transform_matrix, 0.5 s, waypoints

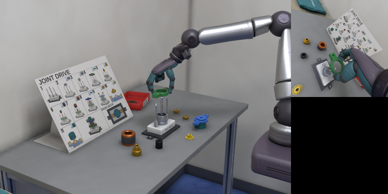R 553 81 180, 0 0 -100, 82 57 0, 51, tips 15 14 124, 24 80 125, 6 80 126, -10 42 56, -22 42 51. Base. Camera -253 1469 749, 50 -79 -35, -84 -54 0
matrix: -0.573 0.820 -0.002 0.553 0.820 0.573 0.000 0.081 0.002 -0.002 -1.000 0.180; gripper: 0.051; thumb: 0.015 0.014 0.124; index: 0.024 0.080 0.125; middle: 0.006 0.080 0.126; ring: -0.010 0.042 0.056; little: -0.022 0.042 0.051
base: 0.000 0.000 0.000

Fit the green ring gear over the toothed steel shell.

matrix: -0.573 0.820 -0.001 0.556 0.820 0.573 -0.002 0.073 -0.001 -0.002 -1.000 0.138; gripper: 0.036; thumb: 0.015 0.029 0.122; index: 0.023 0.072 0.125; middle: 0.006 0.073 0.124
